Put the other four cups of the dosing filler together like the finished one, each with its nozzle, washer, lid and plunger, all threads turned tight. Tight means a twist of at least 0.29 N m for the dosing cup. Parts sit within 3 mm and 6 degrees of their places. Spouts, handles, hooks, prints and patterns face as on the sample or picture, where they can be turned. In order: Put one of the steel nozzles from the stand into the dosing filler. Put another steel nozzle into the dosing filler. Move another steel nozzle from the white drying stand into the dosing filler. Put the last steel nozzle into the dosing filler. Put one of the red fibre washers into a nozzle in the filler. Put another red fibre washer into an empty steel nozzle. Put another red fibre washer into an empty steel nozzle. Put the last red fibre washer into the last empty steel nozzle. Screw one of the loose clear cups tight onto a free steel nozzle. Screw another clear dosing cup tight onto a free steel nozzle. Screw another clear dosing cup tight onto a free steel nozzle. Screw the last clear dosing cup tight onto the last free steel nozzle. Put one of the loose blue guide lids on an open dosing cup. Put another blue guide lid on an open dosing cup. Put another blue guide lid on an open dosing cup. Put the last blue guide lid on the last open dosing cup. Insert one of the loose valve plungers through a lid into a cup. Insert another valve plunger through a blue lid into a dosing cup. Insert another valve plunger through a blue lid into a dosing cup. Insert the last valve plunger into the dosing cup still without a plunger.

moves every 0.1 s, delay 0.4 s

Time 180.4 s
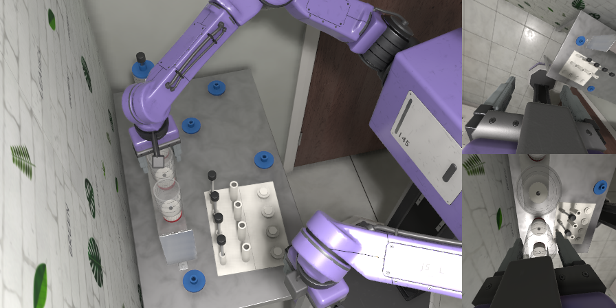C558 R460749398501600500588499547066e520669451 L531712310500600500456500590094e612649291

R500499500499434500500e494516509
R500500500499434499500
R500500500499434499500
R500500500500434500500e496515506
R500500500499434500500
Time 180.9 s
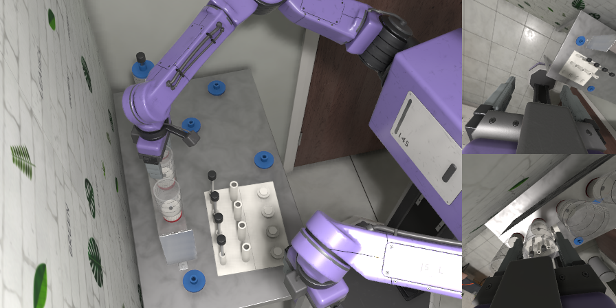C558 R460749398500600500509500600066e517675457 L531712310500600500456500590094e612649291

R501500500499434500500
R500500500499434500500e497515505
R500500500500434500500
R500500500500434500500
R500500500500434500500
